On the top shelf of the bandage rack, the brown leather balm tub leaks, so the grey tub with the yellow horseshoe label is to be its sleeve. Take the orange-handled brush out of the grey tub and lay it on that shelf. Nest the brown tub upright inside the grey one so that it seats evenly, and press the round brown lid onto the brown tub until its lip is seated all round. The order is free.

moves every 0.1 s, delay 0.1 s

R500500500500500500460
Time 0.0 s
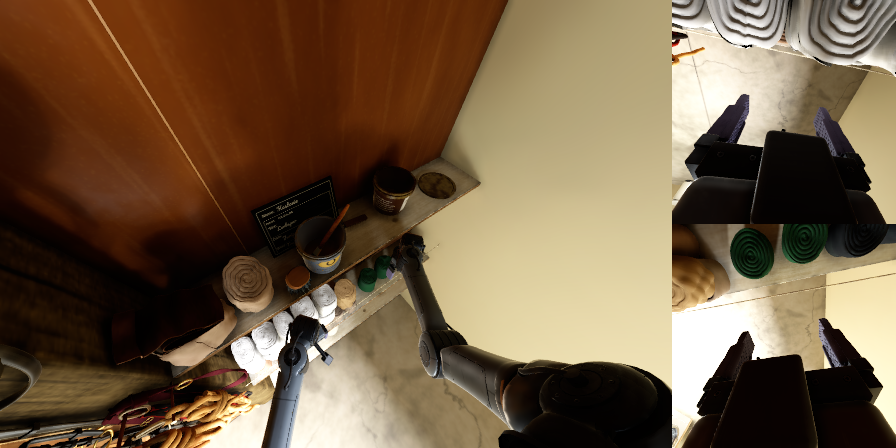C553 R567721359500600500582500557094e564648271 L479721287500600500583500556094e468649199

R502498496501499499460
R505494489503497499460
R510491482506494498500
R514486477509491496460
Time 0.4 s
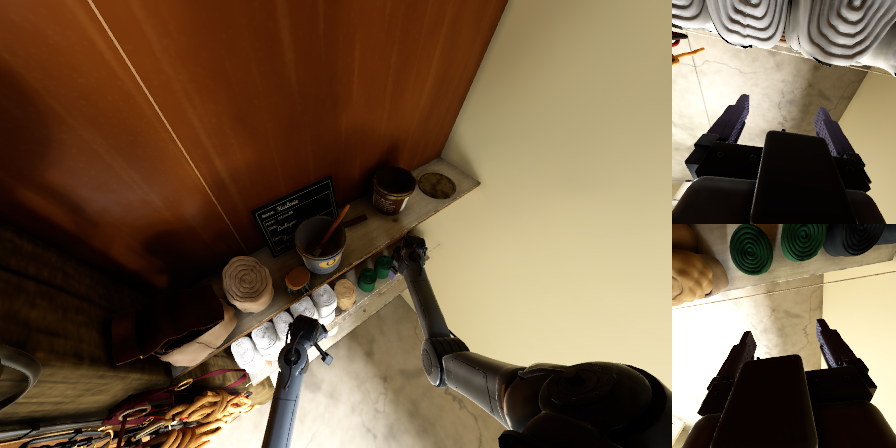C553 R569719355501600504580497559080e565649267 L479721287500600500583500556094e468649199

R513482480511489495463
R510481489512488495500
R507482497512487495500
R506482501512487494500
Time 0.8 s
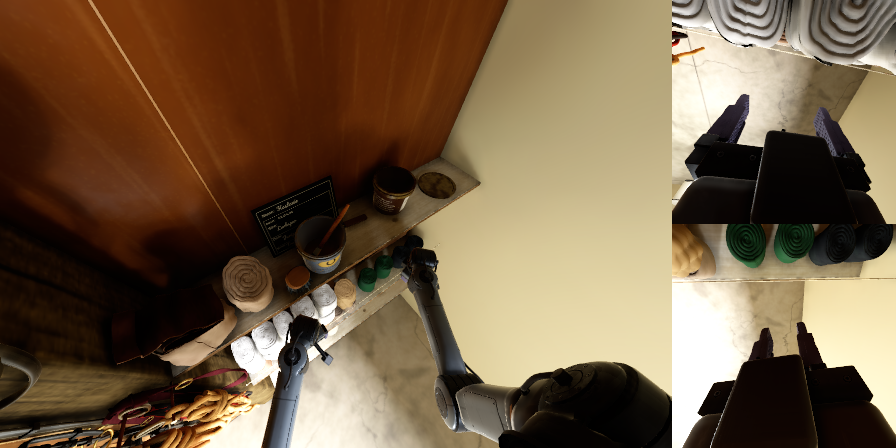C553 R574711349506598521568480570036e570653249 L479721287500600500583500556094e468649199

R505482502512488494500
R505482503512488495500
R505482503513487495500
R504482502513487495500
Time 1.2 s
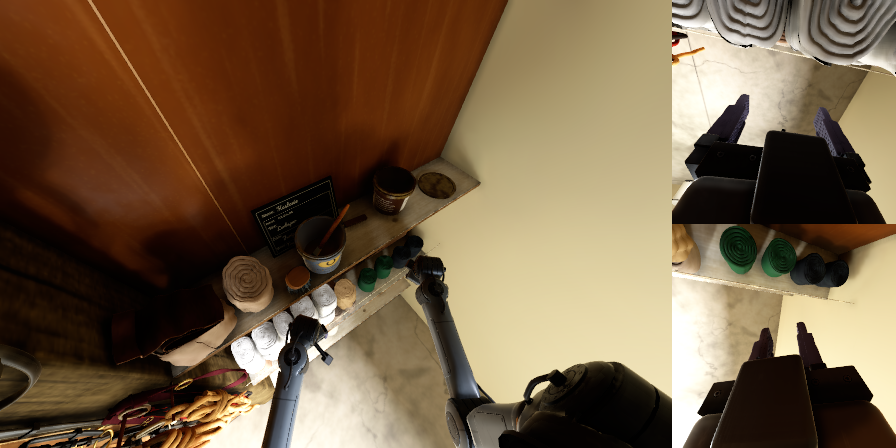C553 R576703350508591541552461576036e573653238 L479721287500600500583500556094e468649199

R504481502512488495500
R504481502512488495500
R504481502513488494500
R504482502513488494500e502496482
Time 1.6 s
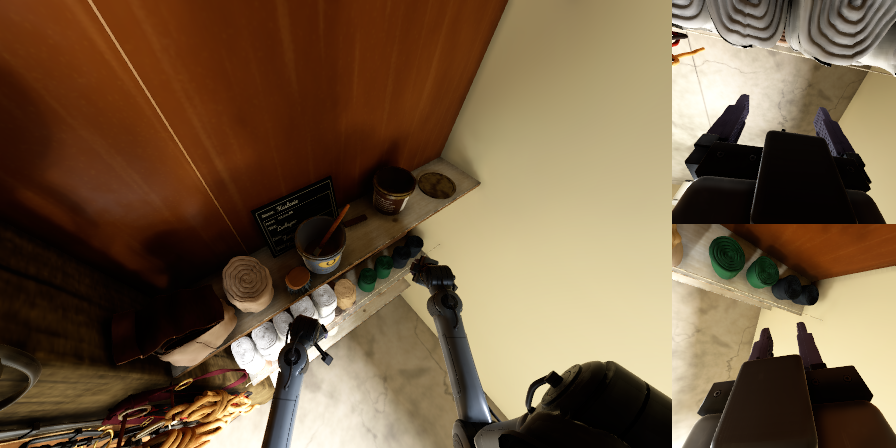C553 R578695351506581559533443575036e574652229 L479721287500600500583500556094e468649199

R504481502512487495500
R503480502512487495500
R503480501512488495500
R502480501512488495500
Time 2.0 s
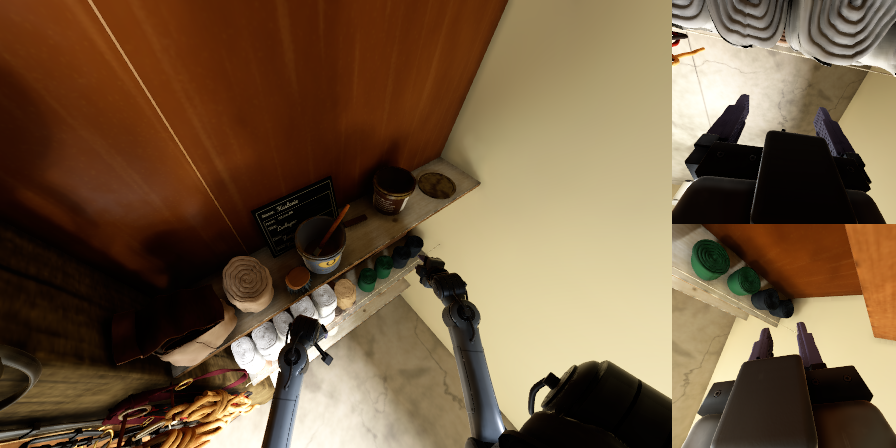C553 R580686351499568573513428568036e576650221 L479721287500600500583500556094e468649199

R501477501512486495500
R500473501511485495500
R498467501509485494500
R496462500507485494500
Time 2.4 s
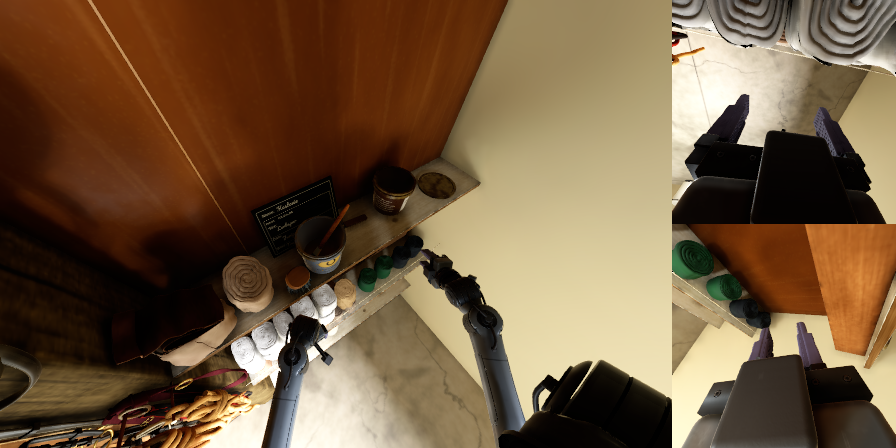C553 R580675352488555582494417555036e585647217 L479721287500600500583500556094e468649199

R493458500505484494500
R491454500503483494500e542491519
R489450499500483494500e548487530
R488450499498484494500
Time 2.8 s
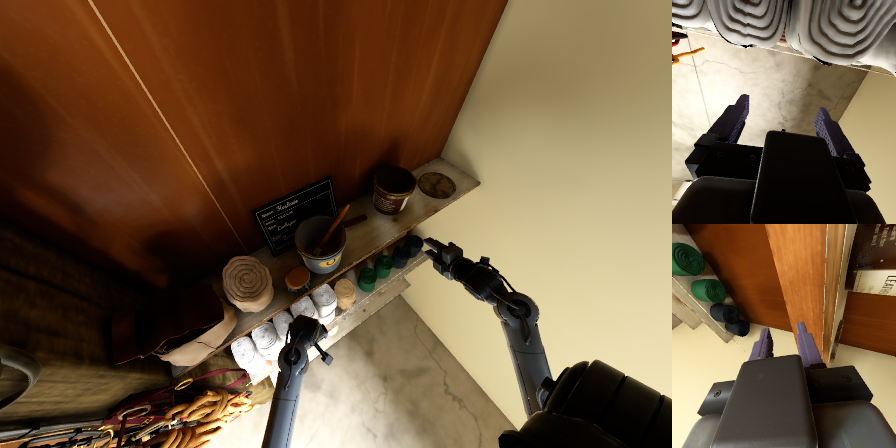C553 R577655351472552581473415545036e601644221 L479721287500600500583500556094e468649199

R486449499497485494500
R484450498496485494500
R480453498495485494500
R477456498495486494500
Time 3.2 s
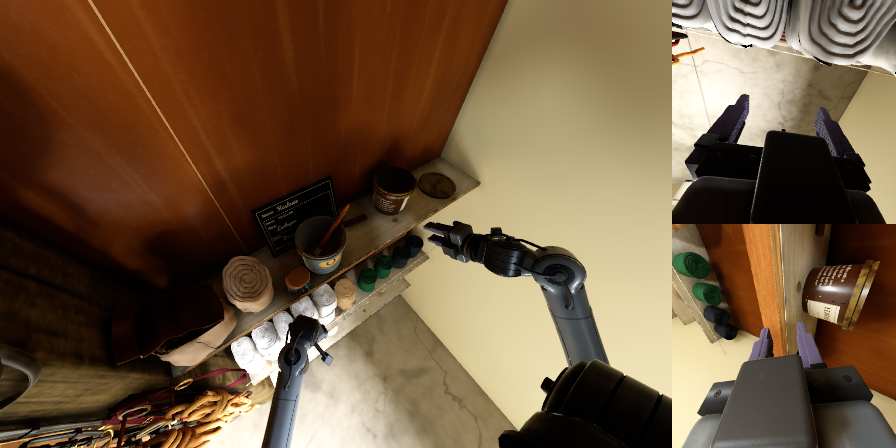C553 R570633350460559570455420540036e624632241 L479721287500600500583500556094e468649199

R472459498495487493500e536440562
R466463497495488493500e529431562
R461468496495489493500
R456473495494489493500
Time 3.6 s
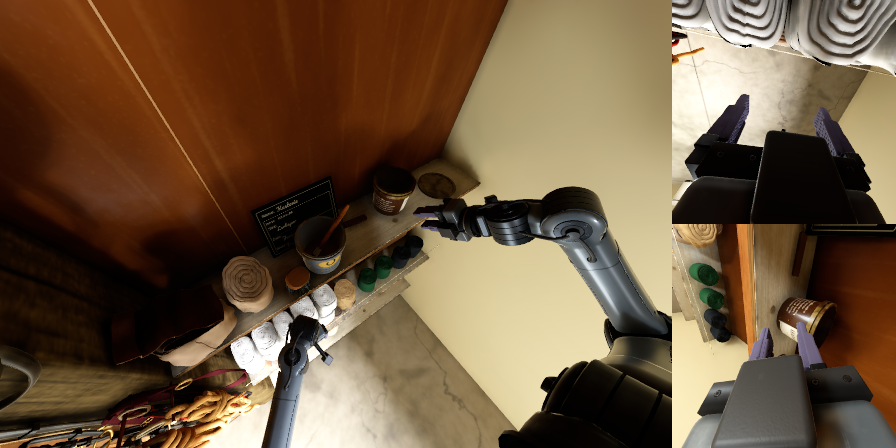C553 R557616349455568557439429536036e639607269 L479722287500600500583500556094e468649199

R454477495494490493500
R453482496495492493500
R452487495495493493500
R451488495495493493500
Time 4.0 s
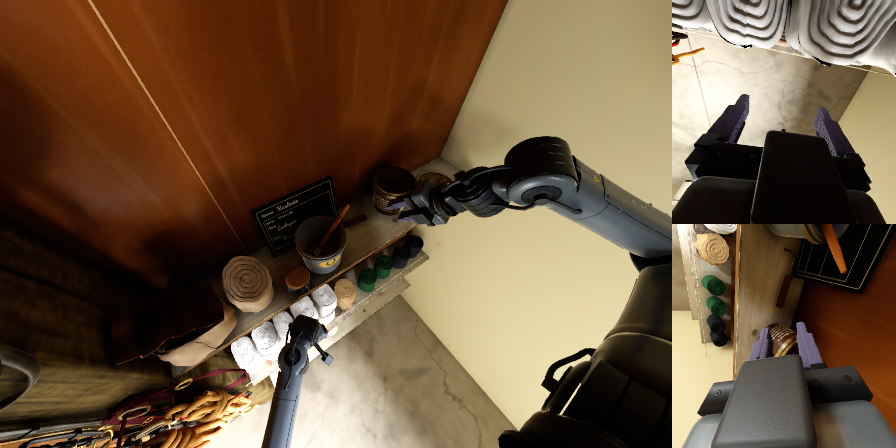C553 R536607346456578545427440533036e637573293 L479721287500600500583500556094e468649199

R450488495495493494500
R451489495496493494500
R457491496496494495500
R469492497497495497500
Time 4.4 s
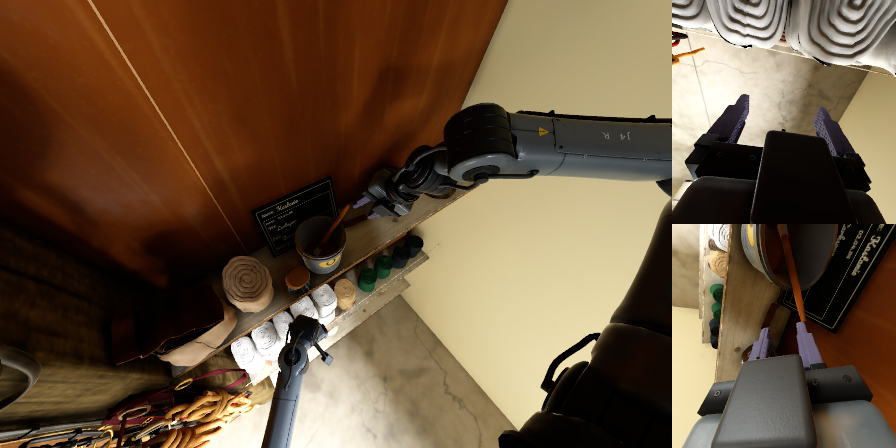C553 R515603344461585535418450529036e617537305 L479721287500600500583500556094e468649199

R482495498498497499500
R491498499
R496499500500499500500
hold
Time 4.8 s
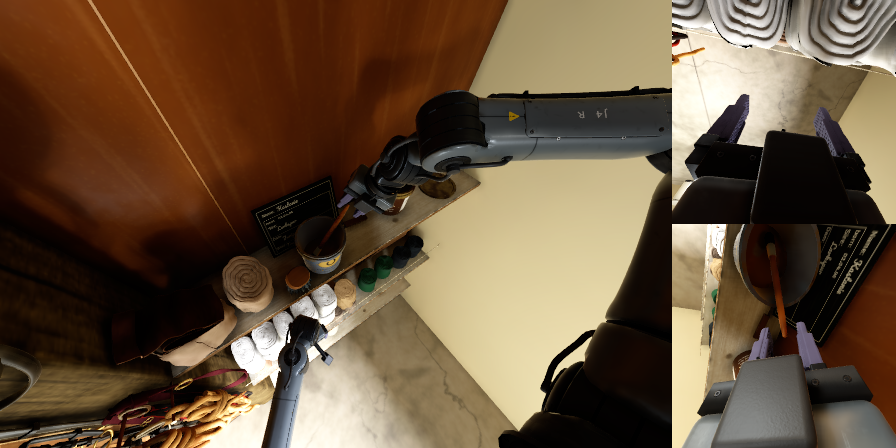C553 R508601343462587532416453528036e607529308 L479721287500600500583500556094e468649199

hold
hold
R498506500e498505504
R495512500500499500500
R493516502
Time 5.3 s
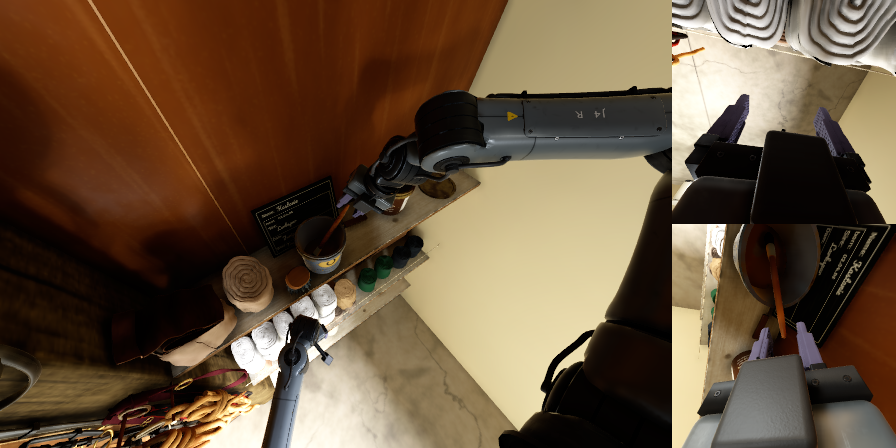C553 R508602343462587532416453527036e606529309 L479721287500600500583500556094e468649199

R492517504500500500464
R493516505
R495513505
R497508503
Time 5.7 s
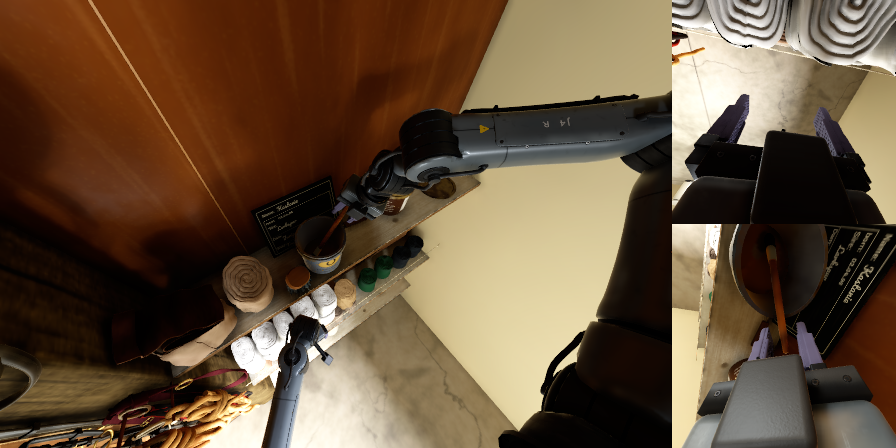C553 R504609345462587531416453527036e602531311 L479721287500600500583500556094e468649199

hold
R500500500
hold
hold
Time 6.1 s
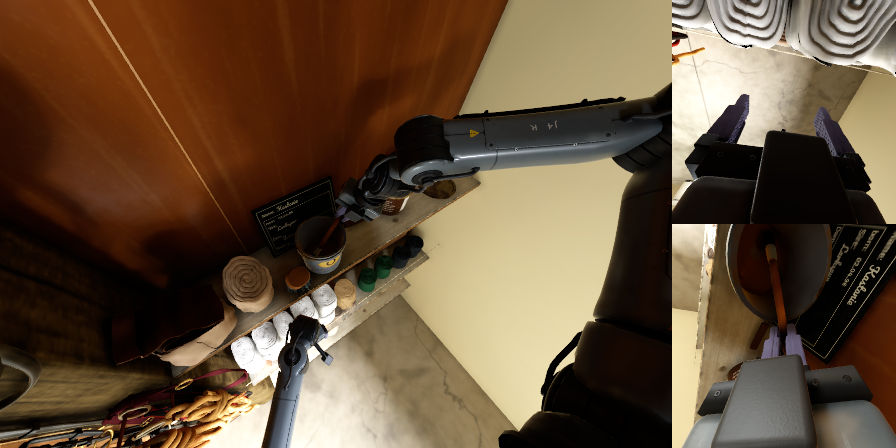C553 R503611345462587531416453526010e601531312 L479721287500600500583500556094e468649199

hold
R501492501499501500500
R503482503497502501500
R506469505495503502500
R508459506493505502500
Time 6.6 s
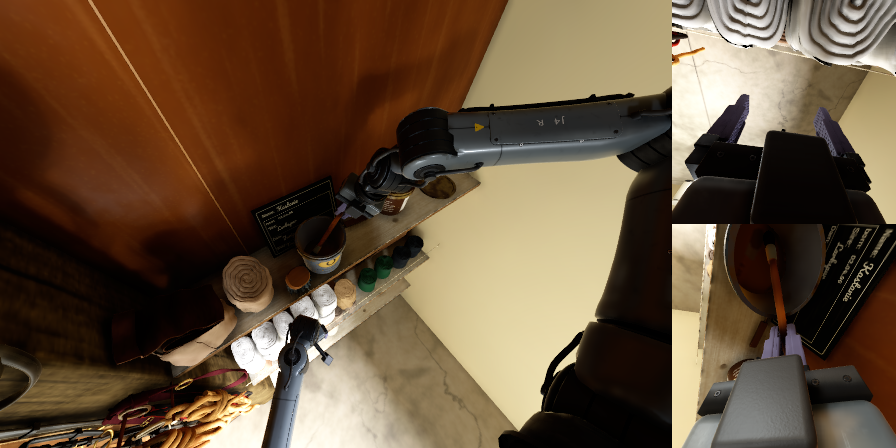C553 R504607346461587530416453529010e602530311 L479721287500600500583500556094e468649199

R512454508492507502500
R516457509490508503500e511497492
R524474510488509504500
R531492512486510505500
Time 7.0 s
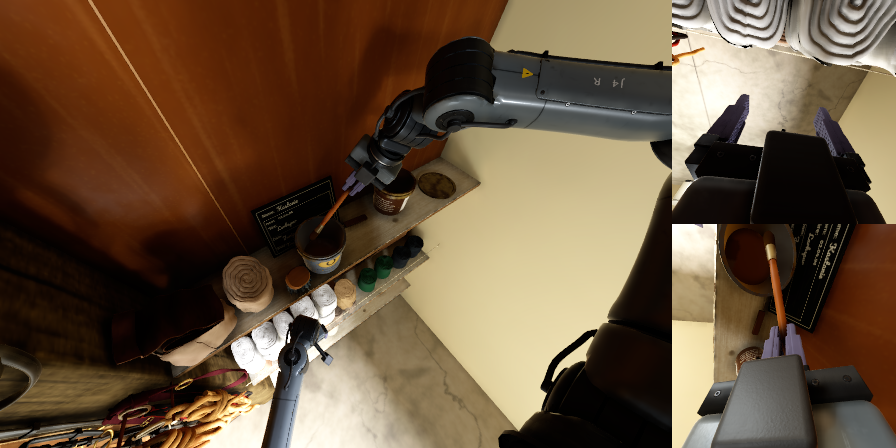C553 R509588349460589523422454542010e607527307 L479721287500600500583500556094e468649199

R535501512486511505500
R535504512486511504500
R535504512486511504500
R535504512486511504500
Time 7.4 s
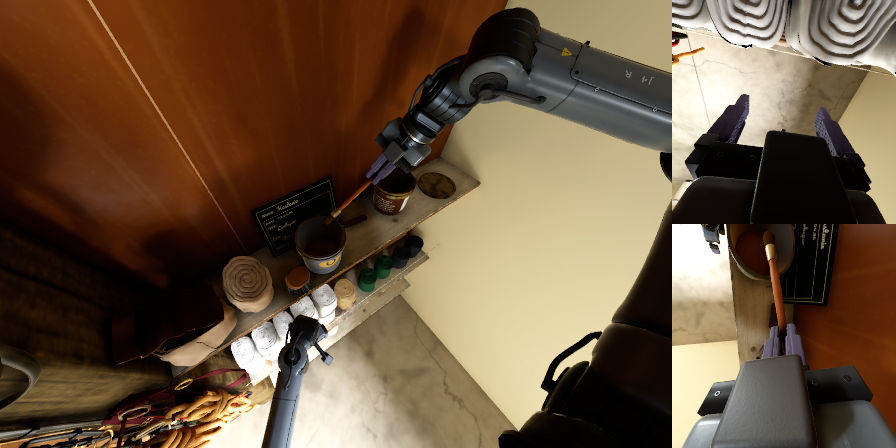C553 R524587354456589510434460564010e616534305 L479721287500600500583500556094e468649199

R536504512486511504500
R535504512486511505500e510505494
R535505512486510505500e508499492
R534507512487510504500e505497494
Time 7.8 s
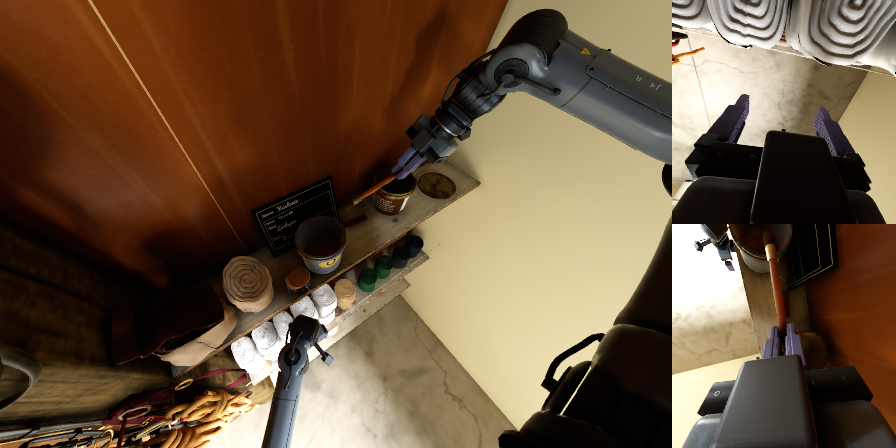C553 R540589360451587498449472581010e621539303 L479721287500600500583500556094e468649199

R532518511487510504500e504500496
R529531511488510504500e505509500
R523542508491508503500
R516548505493505502500
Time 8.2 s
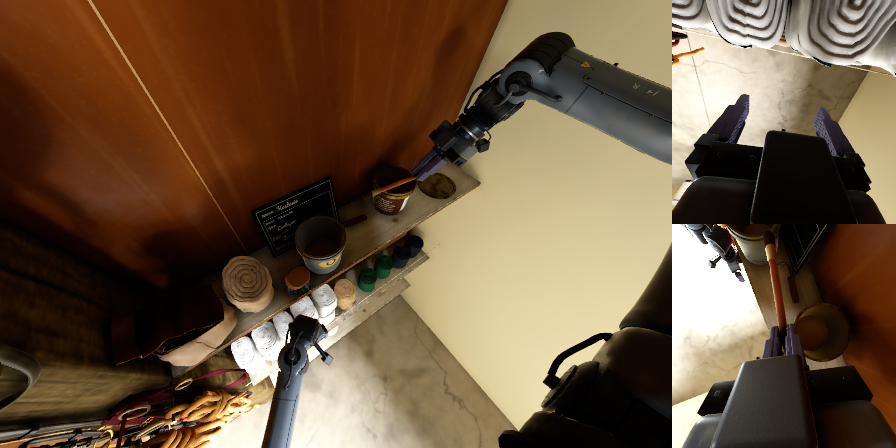C553 R554597365444582489463487592010e623540301 L479721287500600500583500556094e468649199

R513551505494504501500
R513550505495504501500
R513548504496505502500
R511544504496504502500
